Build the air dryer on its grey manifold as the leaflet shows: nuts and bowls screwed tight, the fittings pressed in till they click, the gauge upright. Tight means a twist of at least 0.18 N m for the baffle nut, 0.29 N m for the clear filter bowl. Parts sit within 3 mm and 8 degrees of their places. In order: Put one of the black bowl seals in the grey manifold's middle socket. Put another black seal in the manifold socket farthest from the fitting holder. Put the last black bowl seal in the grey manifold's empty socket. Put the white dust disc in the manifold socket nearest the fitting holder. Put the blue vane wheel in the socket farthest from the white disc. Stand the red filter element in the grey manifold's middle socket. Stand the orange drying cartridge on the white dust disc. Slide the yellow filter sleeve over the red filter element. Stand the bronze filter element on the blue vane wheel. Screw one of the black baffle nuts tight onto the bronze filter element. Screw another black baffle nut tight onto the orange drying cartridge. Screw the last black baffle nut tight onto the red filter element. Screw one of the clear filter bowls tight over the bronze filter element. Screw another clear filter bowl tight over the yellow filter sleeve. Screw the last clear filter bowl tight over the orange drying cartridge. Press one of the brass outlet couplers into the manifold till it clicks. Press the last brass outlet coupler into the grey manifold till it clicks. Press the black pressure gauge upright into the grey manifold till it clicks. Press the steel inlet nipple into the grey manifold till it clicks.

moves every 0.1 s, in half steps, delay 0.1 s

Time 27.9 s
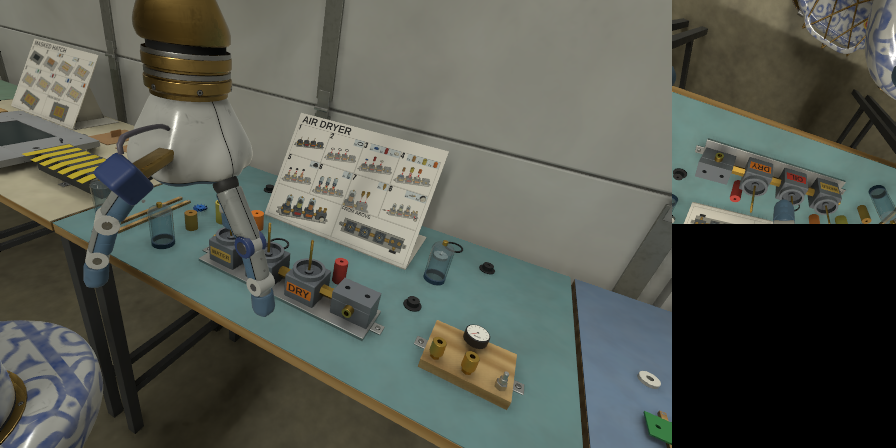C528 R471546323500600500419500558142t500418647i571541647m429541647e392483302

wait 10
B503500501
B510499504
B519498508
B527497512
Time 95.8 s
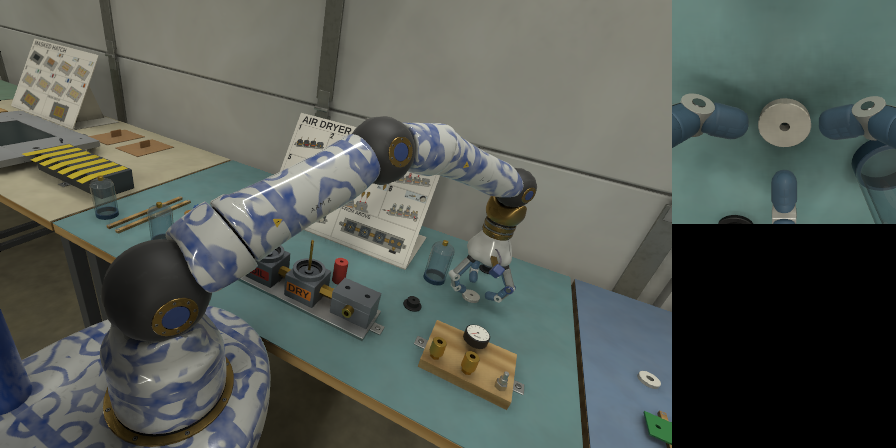C528 R589617414500600500427500569049t500467633i528516633m472516633e517533381

R500526500
R500510500
Rt500500501
R500504500
Rt500501501i499499501m501499501
Rt500505500i496497500m504497500
hold
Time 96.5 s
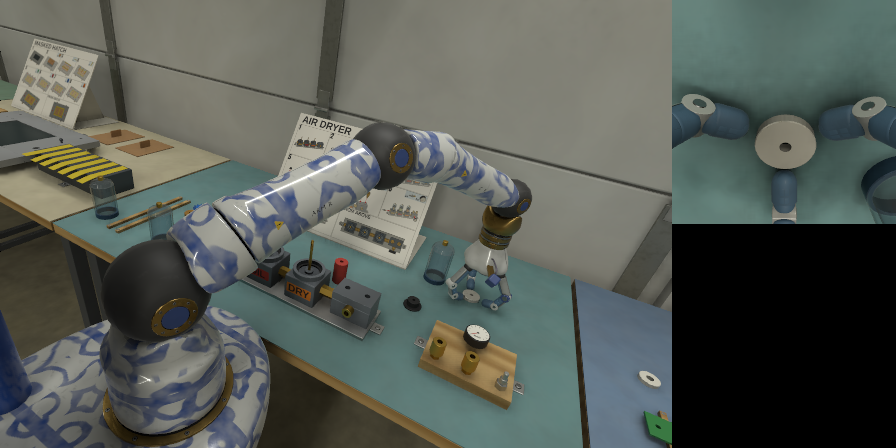C528 R589621414501600500427500569048t500468633i528516632m472516632e518535382

Ri496498500m504497500
Rt500503500i496498500m504498500
Rt500506500m504498500
Rt500505500i496498500m504498500
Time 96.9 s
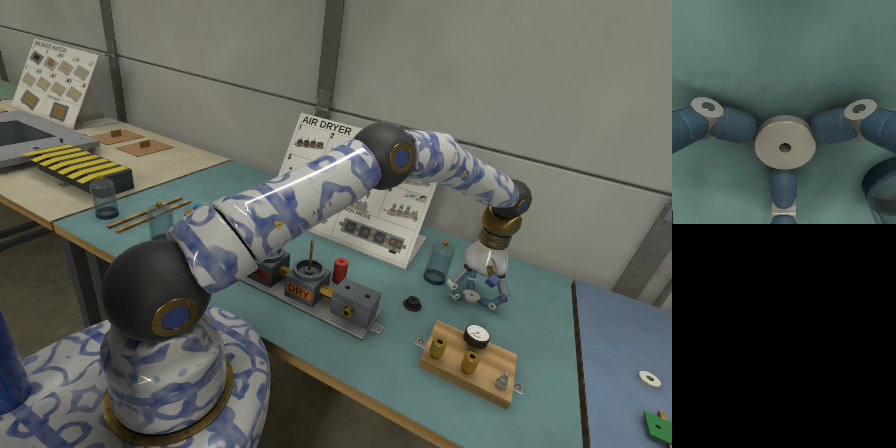C528 R589621414501600500427500569038t500473632i523513632m477513632e518535382

Ri496498501m504498501
Rt500499499i498499499m502499499
Rt500501498i496497497m505497497
Rt500504497i493496495m508496495
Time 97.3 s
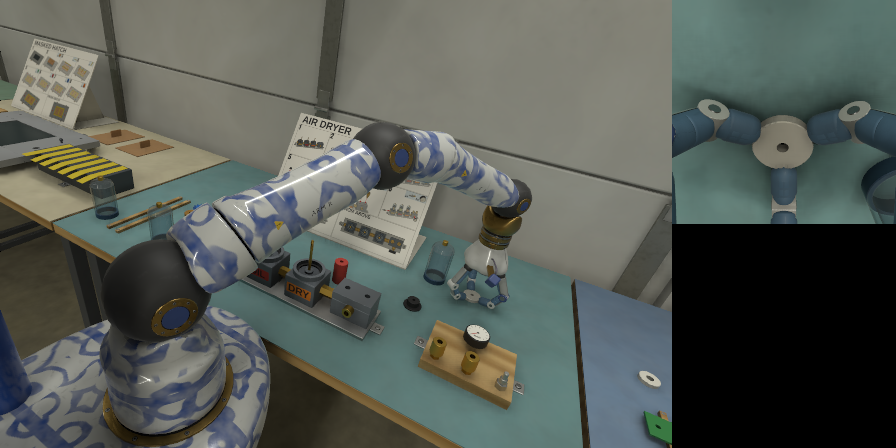C528 R589621414501600500427500569033t500475632i521512632m479512632e518535382

Rm507496496
Ri494497497
hold
hold
R498482499
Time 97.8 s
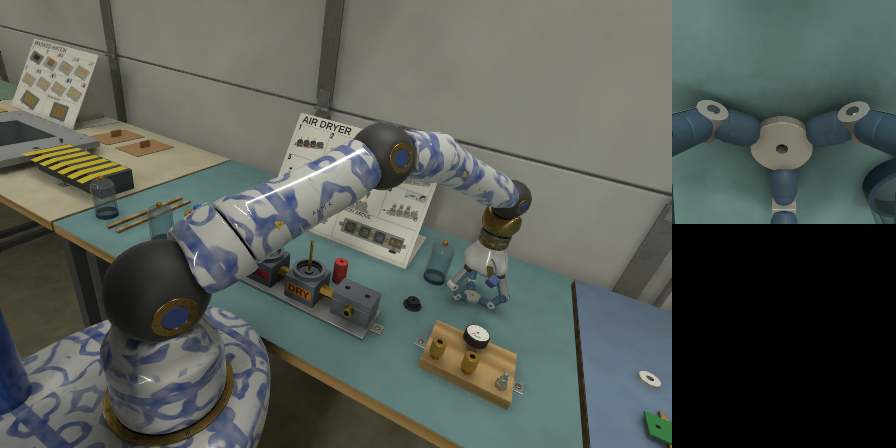C528 R589622414501600500427500569032t500475631i521512631m480512631e518535382

R497460497
R487438488
R473424478
R455422467
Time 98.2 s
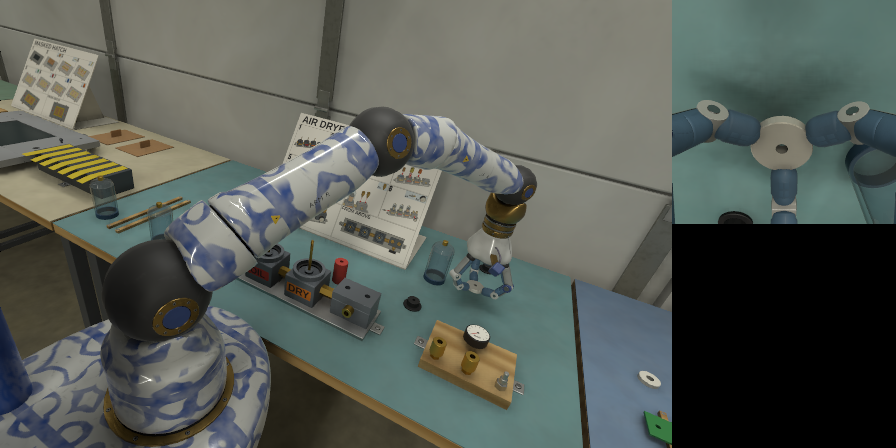C528 R587612412501600500427500569032t500475631i521511631m480512631e516529381

R439424460
R425430458e429412478
R417440464e425420477
R408450474
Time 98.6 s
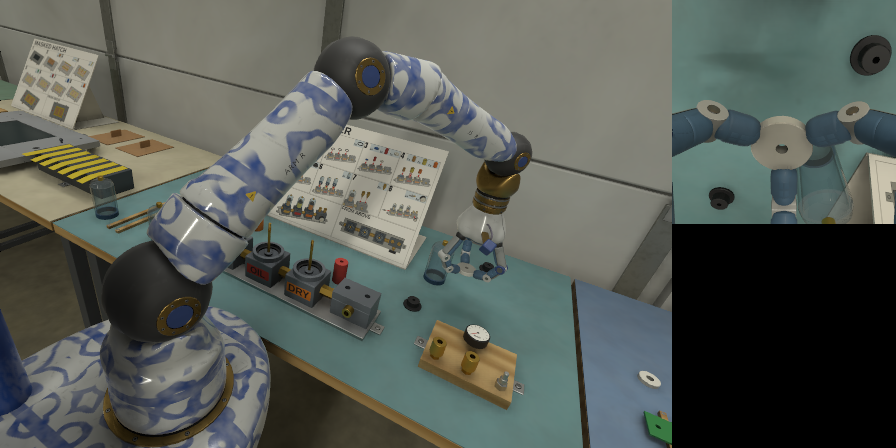C528 R573596403501600501427500569032t500475631i521512631m480512631e502510375

R400458480
R397466490
R395470497
R393476503
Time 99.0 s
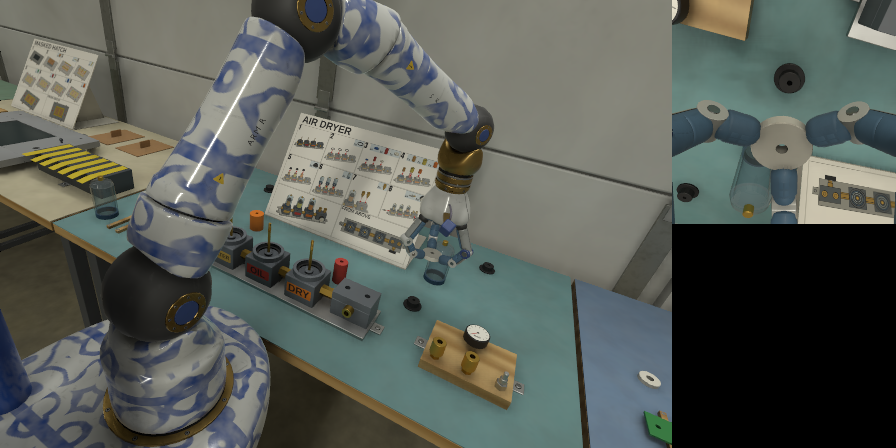C528 R551587400501600501427500569032t500475631i521512631m480512631e485494367

R390478507
R390480507
R390482507i494497498m506495497
R391484505
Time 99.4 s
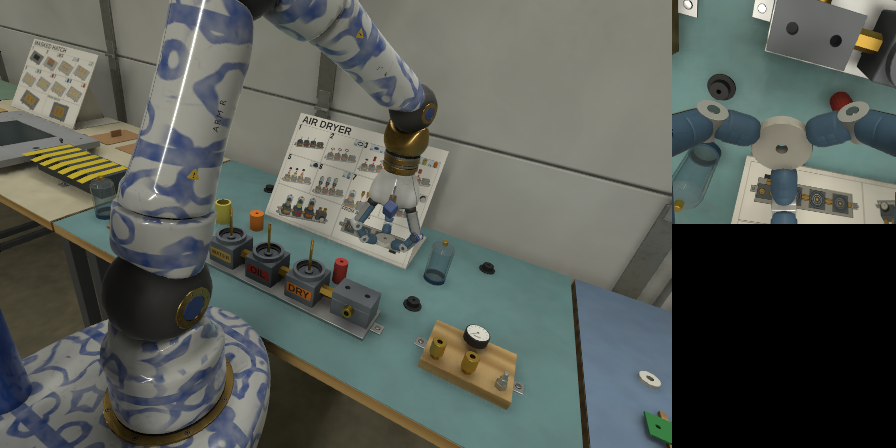C528 R527583401502600501427500569032t500475631i521512631m480512631e470486356

R393488505
R399494505
R410502504
R435514501499500504500
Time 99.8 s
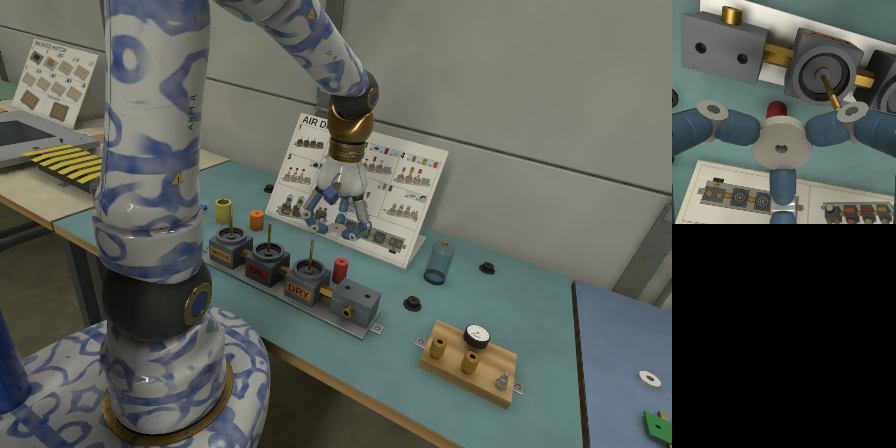C528 R504581401502600501427501569032t500475632i520511631m479511631e461482343

R463522500
R483518501
hold
hold
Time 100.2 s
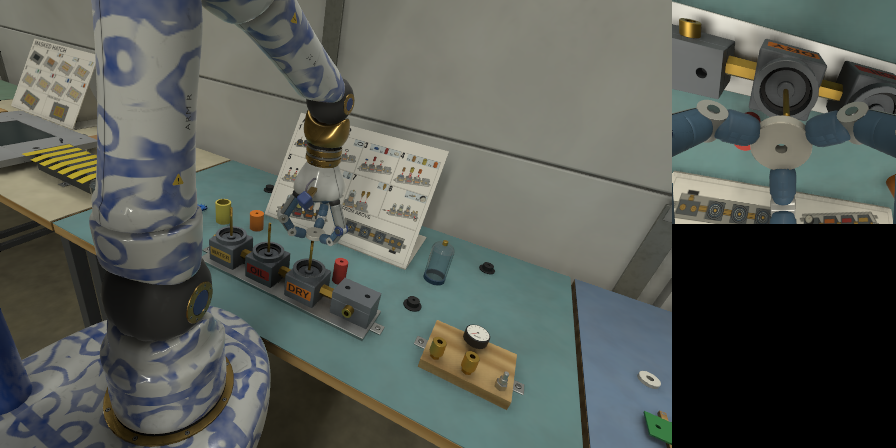C528 R497584401500600500427500569032t500475632i520511631m479511631e459482341

hold
R498508501
R495516503
R496522501
R498530499
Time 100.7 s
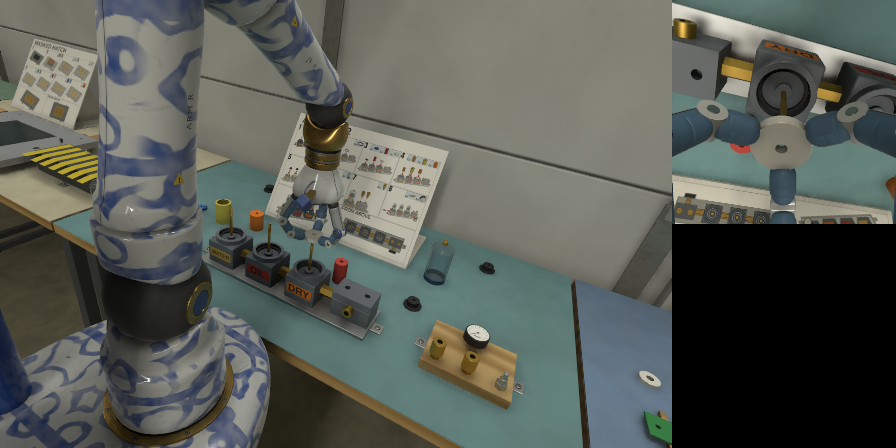C528 R497586402500600500427500569032t500475632i520511631m479511631e459482342

R500546500
R502558501
R502558501i495496497m506496497
R500548500
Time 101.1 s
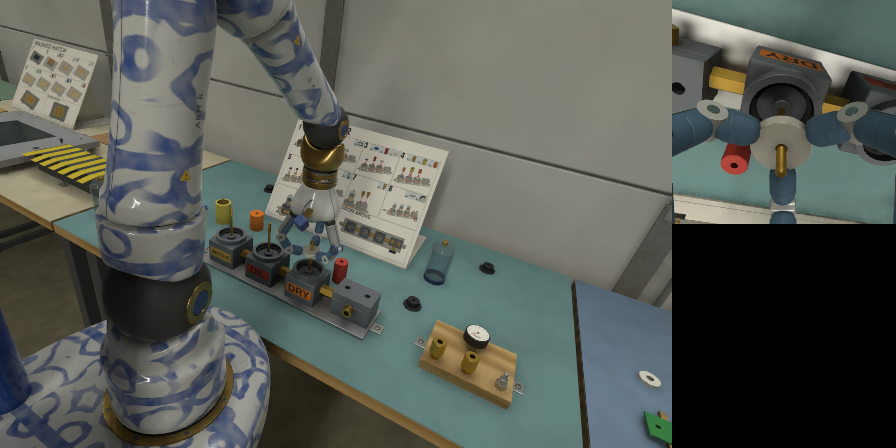C528 R496596402500600500427500568032t500475632i520511631m479511632e461483348

R500526500
hold
hold
hold
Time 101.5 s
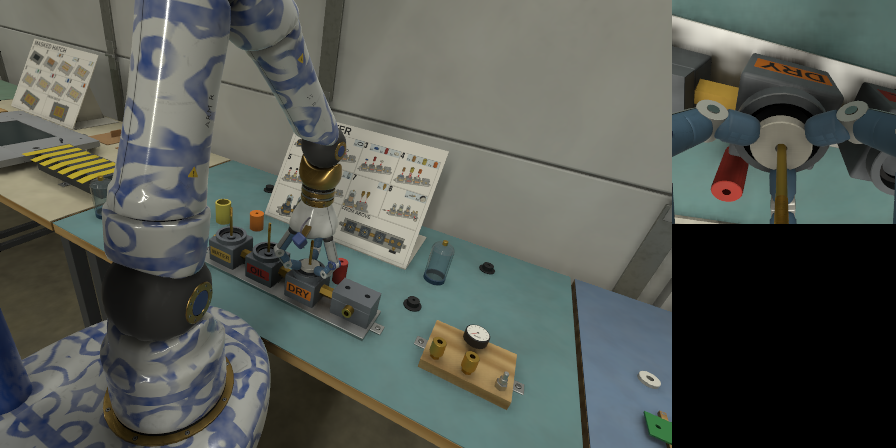C528 R496603402500600500427500568032t500475632i521511631m479511631e463484353

Ri496497498m504497498
Rt500501499i499499499m502499499
Rt500499500i501500500m499500500
Rt500498500i501501500m499501500
Rt500498500i501501500m498501500
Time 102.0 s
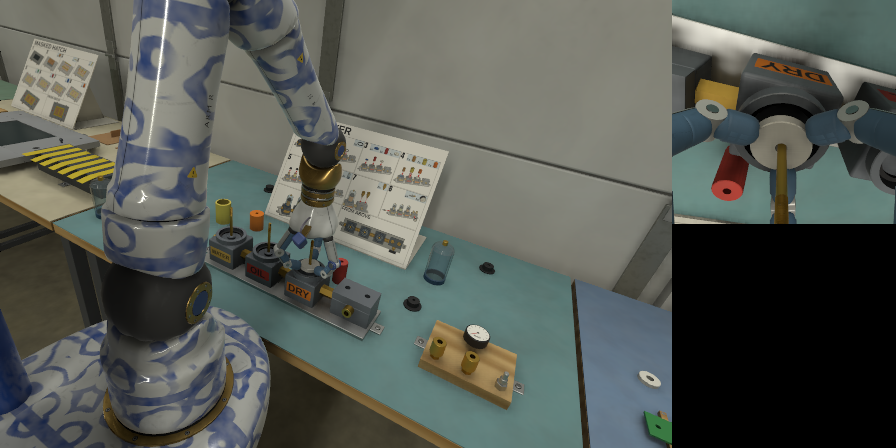C528 R496603402500600500427500569034t500474632i522511632m479511632e463484353

Rt500498500i502501500m498501500
Rt500495500i505503500m495503500
Rt500495501i505503501m495503501
Ri504503501m496503501
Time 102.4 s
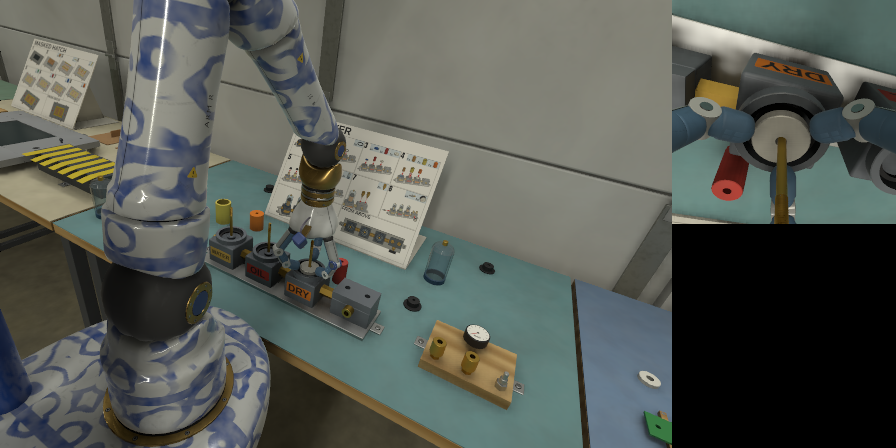C528 R496603402500600500427500569041t500470632i525513632m475513632e463484353

hold
hold
hold
R500474500m499501500
R500448500
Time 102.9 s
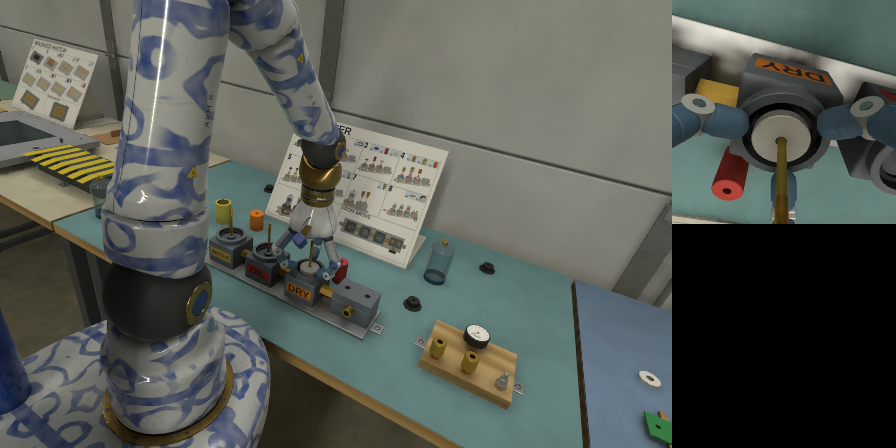C528 R496603402500600500427500569048t500467633i527515633m473516633e463484353

R499430498
R498422501498502499500
R491430510498506499500
R482446520499510502500
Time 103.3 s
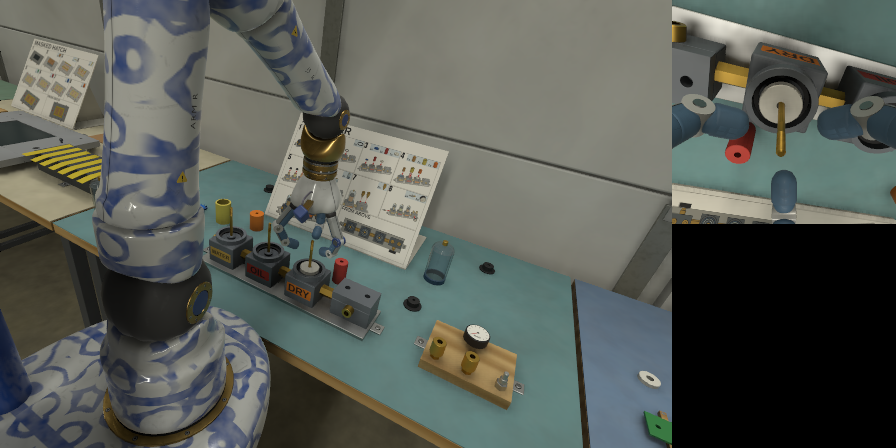C528 R496588402500600501428500569048t500468633i527515633m472516633e460482343

R469464531499518502500
R458476544500526500500
R447488556500532500500
R438498564499536502500
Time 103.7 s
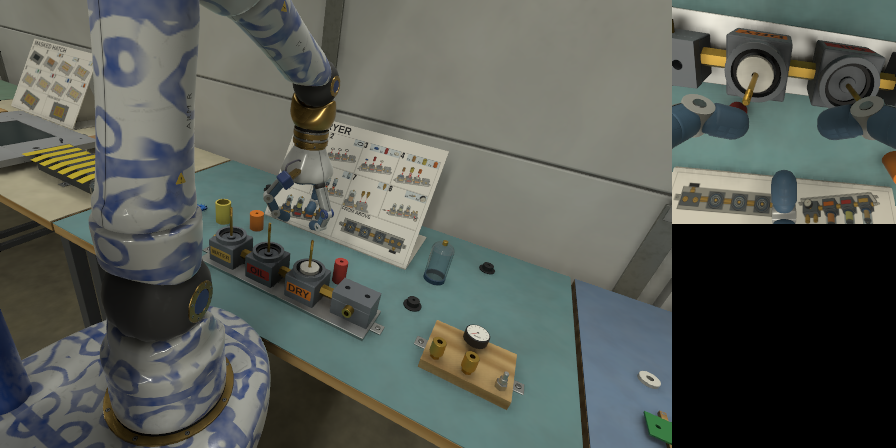C528 R490579408501600500438500578048t500468633i527515633m472516633e458482341

R432504570499536502500
R429508574499534502500
R429510576502534501500
R429514576502534501500
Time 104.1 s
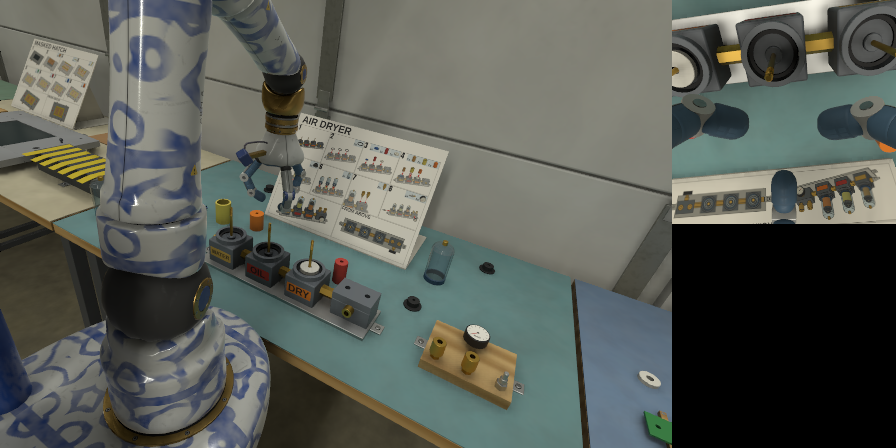C528 R475579423500600499461501592048t500468633i527515633m472516633e458483352

R429516574502534501500
R429518576502534501500e475522566
R429520576502532501500
R429522576502530501500
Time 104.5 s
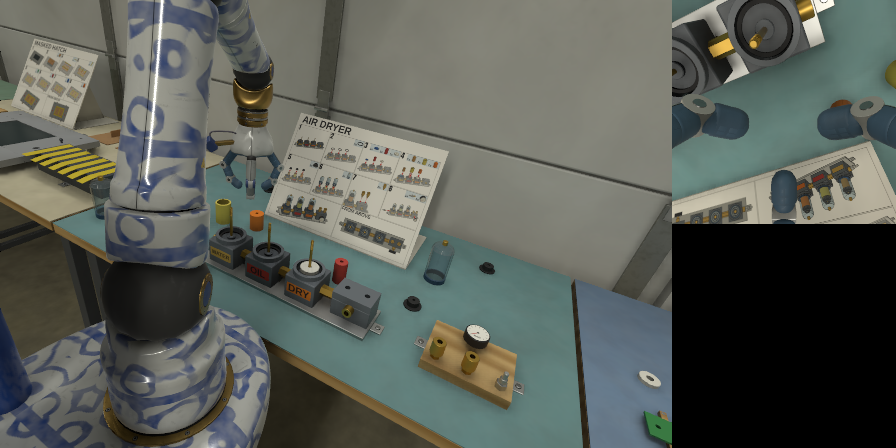C528 R459583440501600499487501599048t500468633i527515633m472516633e454487366

R431524574502532501500
R431526574502532501500
R432528572504532501500
R432530572504532501500
